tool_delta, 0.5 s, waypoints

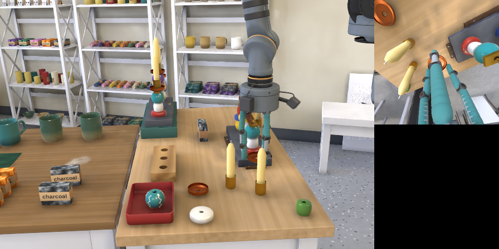R 179 450 955, 0 100 0, -32 0 95, 55. Base. Camera 519, -1 35 94, 100 3 0

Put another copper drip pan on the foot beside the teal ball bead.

R479556412501500484498 B500500500
